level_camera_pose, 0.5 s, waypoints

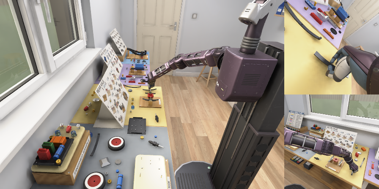R 85 724 1320, 1 100 1, 3 -1 100, 2, tips 15 27 91, 15 47 92, 5 36 58, -8 35 51, -18 34 46. Base. Camera 734, 2 50 86, 100 -3 0
R521681580501600501503499600002t500500500i500500500m500500500r500500500l500500500 B500500500

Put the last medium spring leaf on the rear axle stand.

R521652580501600501503499600000t500502499i500498499
